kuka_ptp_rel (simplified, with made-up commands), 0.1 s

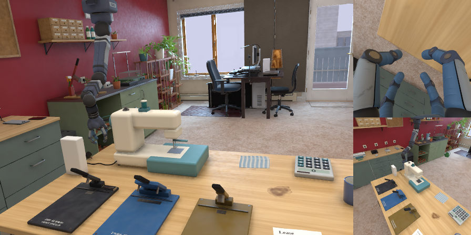R joints 1 21 56 -37 -89 63, 336 42 840, -21 1 -98, 87 -45 -20, 57, tips 0 -36 147, 35 0 147, 0 37 147, -36 0 147. Torso joints 633. Base. Camera 1758 788 1345, -95 -18 -26, -17 98 -7

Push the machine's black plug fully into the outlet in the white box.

PTP_REL {A1 1.39, A2 0.88, A3 -1.98, A4 -4.01, A5 1.25, A6 2.65}
GRIP(56.9)
